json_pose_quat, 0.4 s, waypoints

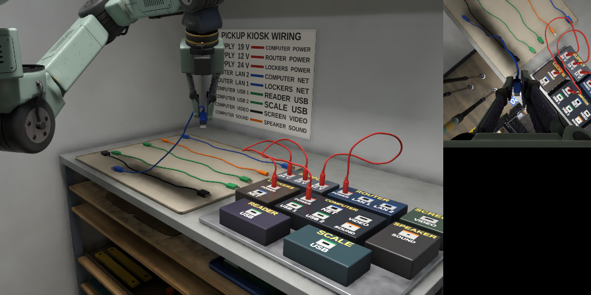R 555 -167 1041, 21 26 -94, 77 -64 0, 14. Base. Camera 6 -833 1207, 64 71 -28, 74 -67 -1
{"arm": {"position": [0.555, -0.167, 1.041], "rotation": [0.073, -0.892, -0.420, -0.151], "gripper": 0.014}, "base": [0.000, 0.000, 0.000]}

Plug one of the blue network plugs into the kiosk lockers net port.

{"arm": {"position": [0.583, -0.236, 1.050], "rotation": [0.082, -0.916, -0.273, -0.283], "gripper": 0.009}}
